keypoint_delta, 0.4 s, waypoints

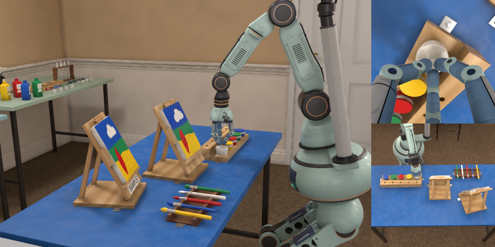R 141 531 1741, 1 100 0, -93 1 36, 5, tips 0 -11 146, 9 5 147, -9 5 147. Base. Camera 608, 0 25 97, 100 1 0

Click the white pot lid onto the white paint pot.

R500503500504500498496500502t500500500i500500500m500500501 B500500500
